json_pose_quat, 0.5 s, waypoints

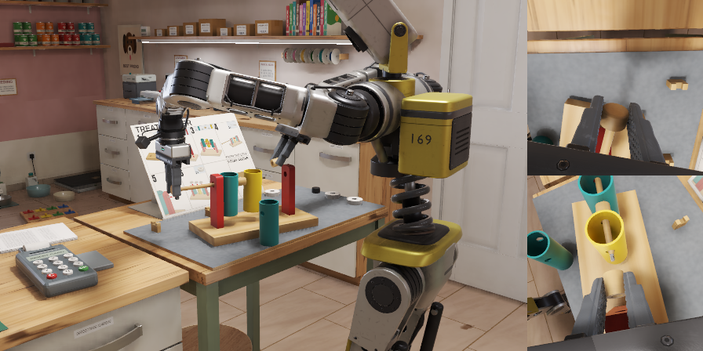R 387 -56 1052, 27 50 -82, 91 -41 5, 20. L 515 223 1011, 1 0 -100, 91 -41 1, 27. Base. Camera -492 1272 1390, 56 -80 -23, -82 -57 -1
{"right": {"position": [0.387, -0.056, 1.052], "rotation": [0.143, -0.796, -0.526, -0.264], "gripper": 0.020}, "left": {"position": [0.515, 0.223, 1.011], "rotation": [0.003, 0.841, 0.541, 0.002], "gripper": 0.027}, "base": [0.000, 0.000, 0.000]}

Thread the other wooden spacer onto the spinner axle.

{"right": {"position": [0.395, -0.042, 1.015], "rotation": [0.207, -0.777, -0.499, -0.323], "gripper": 0.015}, "left": {"position": [0.515, 0.222, 1.011], "rotation": [0.002, 0.841, 0.541, 0.002], "gripper": 0.000}}
